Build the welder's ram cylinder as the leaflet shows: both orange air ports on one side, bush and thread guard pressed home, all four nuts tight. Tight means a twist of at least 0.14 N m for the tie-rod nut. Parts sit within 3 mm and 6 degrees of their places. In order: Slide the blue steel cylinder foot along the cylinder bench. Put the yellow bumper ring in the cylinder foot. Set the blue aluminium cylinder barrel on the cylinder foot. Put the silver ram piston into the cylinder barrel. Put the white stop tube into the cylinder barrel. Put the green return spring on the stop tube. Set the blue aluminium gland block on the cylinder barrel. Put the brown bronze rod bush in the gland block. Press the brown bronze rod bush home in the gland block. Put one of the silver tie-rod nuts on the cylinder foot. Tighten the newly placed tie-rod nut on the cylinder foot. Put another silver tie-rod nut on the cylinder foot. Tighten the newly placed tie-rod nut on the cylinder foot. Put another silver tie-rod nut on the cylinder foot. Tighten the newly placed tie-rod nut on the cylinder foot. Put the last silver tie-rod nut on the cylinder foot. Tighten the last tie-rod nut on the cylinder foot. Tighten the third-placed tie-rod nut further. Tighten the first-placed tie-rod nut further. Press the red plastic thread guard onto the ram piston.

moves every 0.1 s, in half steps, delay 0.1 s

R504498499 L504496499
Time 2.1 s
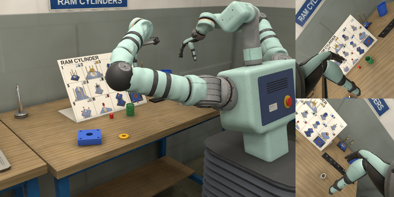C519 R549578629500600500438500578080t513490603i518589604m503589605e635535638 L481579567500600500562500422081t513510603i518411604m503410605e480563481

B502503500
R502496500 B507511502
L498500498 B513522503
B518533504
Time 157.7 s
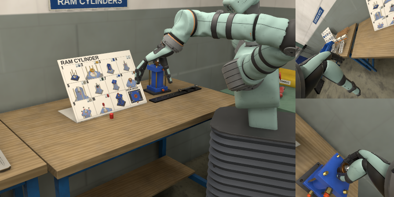C519 R514601694499600505442496581021t513522604i518554605m504556605e599536688 L506567484500600500600500500081t513510603i518411604m503410605e595527448

R504500497t501514497i499492498m500495499e497492496
R502500498t500511497e496494497
R500500500t500508498i500494498m500496498
R498500502t500505499i500496498m500496498
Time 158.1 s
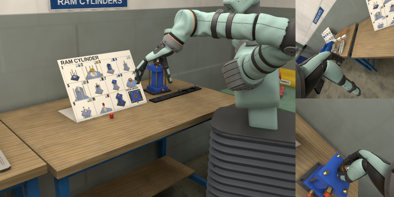C519 R514601694499600505442496581019t512523604i518554605m504556606e599535687 L506567484500600500600500500081t513510603i518411604m503410605e594527448

R501500504t500503500i500497499m500497499
Ri500498500
R504500501t501507499i500497500
R504502499
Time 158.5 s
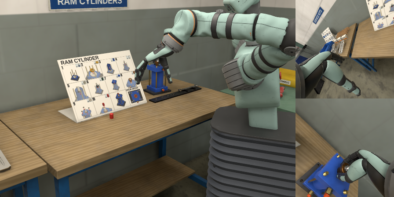C519 R514601694499600505442496581020t512522604i518554605m503556605e599535687 L506567484500600500600500500081t513510603i518411604m503410605e594527448

Rt500505499
Rt500503499i499498499m500498499
R502502500t500502500
Rt500501500i500499499
Rt501503500i500497499
Rt501505499i500495499m500496499
Rt501508499i500494499
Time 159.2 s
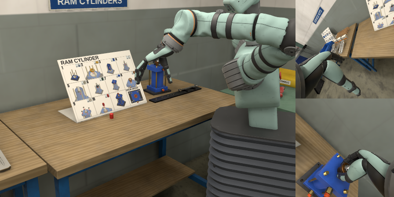C519 R514601694499600504442496581019t512523604i518554605m503556605e599535687 L506567484500600500600500500081t513510603i518411604m503410605e594527448

R502500500
R502498500t501507499
Rt501505499i499496499
R502498500502500502500t501503499i499497499m501497499
Rt501502499i499498499
Rt500501499m500498499
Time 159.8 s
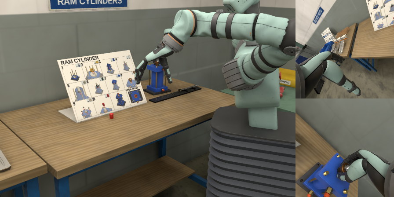C519 R514601694499600505442495581020t512522604i518554605m504556605e599535687 L506567485500600500600500500081t513510603i518411604m503410605e594527448

Rt500501500i500498500
Rt501505499i500497499m500497499
hold
Rt500502500i500499500m500499500
R502498500500498500500t500499500i500501500m500501500
Rt500498500i500502500m500502500
Rt500497500i500502500m500502500
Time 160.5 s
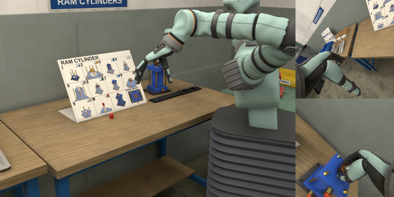C519 R514601694499600505441495581021t513522604i518555605m503557605e599535687 L506567485500600500600500500081t513510603i518411604m503410605e595527448

R502498500500502500500t500496500i500503500m500503500
Rt500492500i500507500m500506500
Rt500486501i500511500m500510500
Rt500485500i500510500
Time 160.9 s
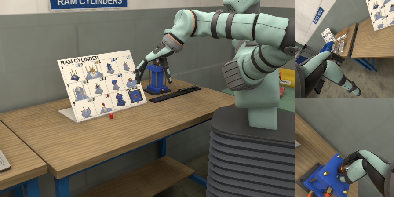C519 R514601694499600505442495581031t512518604i518560605m503562605e599535687 L506567485500600500600500500081t513510603i518411604m503410605e595527448

Rt500486500
Rt501490500
Rt501494500
R502494502496500501500t501497500
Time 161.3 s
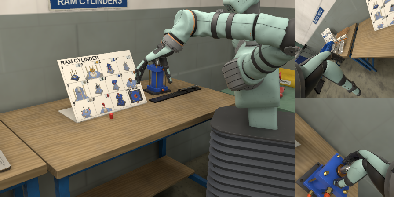C519 R514601694499600505442495581052t513504604i518568605m503568605e599535687 L506567485500600500600500500081t513510603i518411604m503410605e595527448

R502488502490500499500t500499500
R506480503t500505500
R508478503t500507500
R506484501498500500500t500507500
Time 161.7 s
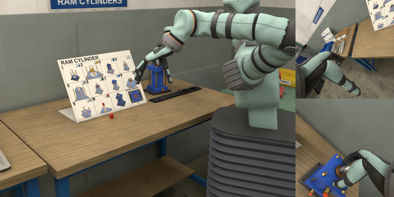C519 R515599694500600501442499581052t513504604i518568605m503569605e601535687 L506567485500600500600500500081t513510603i518411604m503410605e595527448

hold
hold
hold
Rt499505500i500494500m500494500
R502496500500498500500t499511500i500489500m500489500
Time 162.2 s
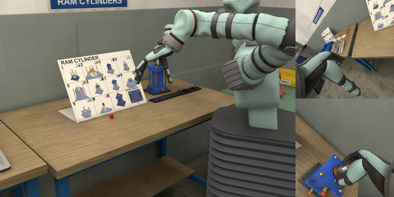C519 R515598695500600500442500581046t513509604i518568605m503568605e601535687 L506567485500600500600500500081t513510603i518411604m503410605e595527448

Rt500505500i500497500m500498500
Rt501516497i500491498m500495498
R502502500502502500500t500501500i500496500m500496500
R502506500t500502500m500495500
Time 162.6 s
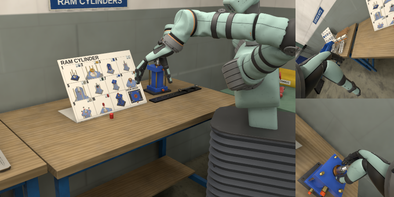C519 R515598695500600500441500581026t513521603i518559605m503561605e601535687 L506567485500600500600500500081t513510603i518411604m503410605e595527448

R502506500500500500500t500500501m500500501
R502506500t501517496i499490497m500496498
R502504500t500500501i500499500m500499500
R504504499t500503499i500496499m500497499
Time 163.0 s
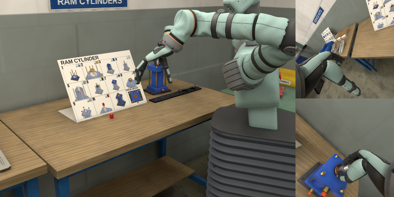C519 R515599695500600500442500581019t513525603i517556605m503557605e600535688 L506567485500600500600500500081t513510603i518411604m503410605e595527448

R504508499t500496501i500501500m500500501
R502512500t500495501i500501500
Rt499494501
Rt500493502i500501501m500499500
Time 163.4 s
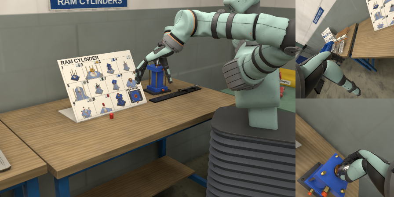C519 R515600694500600500441500581019t513526603i518557605m503558606e600535688 L506567484500600500600500500081t513510603i518411604m503410605e594527448

Rt500492502
Rt500491502m501498499
R504508501t500487502i500503499m501501499
R504500501t500480501i501510499m501508499
R504488499t500478501i500510499m500509500
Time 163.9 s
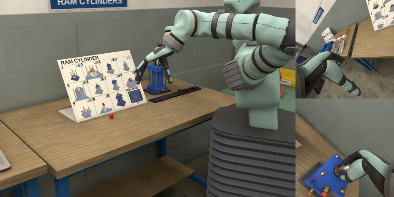C519 R515600695500600500441500581023t513523604i518559605m504558605e600535688 L506567484500600500600500500081t513510603i518411604m503410605e594527448

R502472500t500490500i500506500m500506500
R504462499t500502500i500501500
R504450499t500506500
R502442498
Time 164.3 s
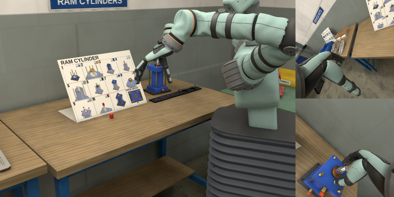C519 R515594695500600500442500581044t513509605i518566605m504566605e602533687 L506567485500600500600500500081t513510603i518411604m503410605e595527448

R502448498t500503500
R502460500
R500476502
hold
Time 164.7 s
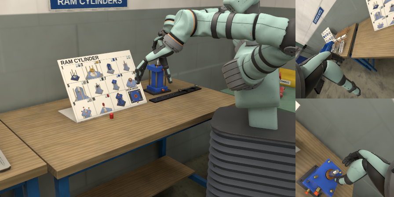C519 R515584695500600500442500581041t513513605i518566605m504566605e603531686 L506567485500600500600500500081t513510603i518411604m503410605e594527448

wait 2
Rt500499500i500501501
Rt500495501i499507502m500492497
Rt500486501i497515501m500477482
Rt500480499i496518499m501472466
